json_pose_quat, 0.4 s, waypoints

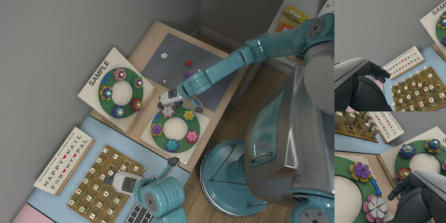R 455 -98 52, 1 0 -100, 96 27 1, 30, tips 15 15 124, 15 78 125, 7 43 72. L 473 250 303, 0 0 -100, -100 0 0, 96, tips 15 12 123, 21 -106 124, 4 -106 125. Base. Camera 344 286 1092, 11 -33 -94, -97 -25 -2
{"right": {"position": [0.455, -0.098, 0.052], "rotation": [0.002, 0.606, 0.795, 0.002], "gripper": 0.030, "thumb": [0.015, 0.015, 0.124], "index": [0.015, 0.078, 0.125], "middle": [0.007, 0.043, 0.072]}, "left": {"position": [0.473, 0.250, 0.303], "rotation": [0.000, 0.707, -0.707, 0.000], "gripper": 0.096, "thumb": [0.015, 0.012, 0.123], "index": [0.021, -0.106, 0.124], "middle": [0.004, -0.106, 0.125]}, "base": [0.000, 0.000, 0.000]}

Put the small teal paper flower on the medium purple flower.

{"right": {"position": [0.368, -0.232, 0.063], "rotation": [0.000, 0.555, 0.832, 0.001], "gripper": 0.032, "thumb": [0.015, 0.014, 0.124], "middle": [0.007, 0.043, 0.073]}}
